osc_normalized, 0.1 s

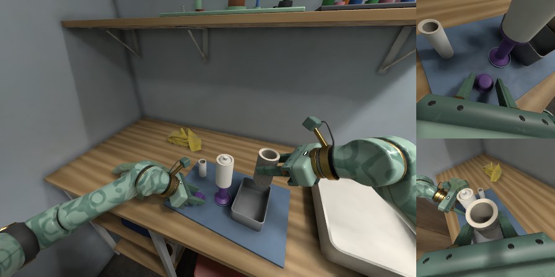R 505 -50 211, 39 71 -59, 88 -48 1, 50. L 480 146 35, 42 -52 -74, -78 -62 0, 46. Base. Camera 164 23 509, 80 22 -56, 26 -96 0

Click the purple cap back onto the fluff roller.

[0.000, 0.000, 0.000, 0.000, 0.000, 0.000, 0.28, 0.000, 0.000, 0.000, 0.000, 0.000, 0.000, 0.89, 0.000, 0.000, 0.000]
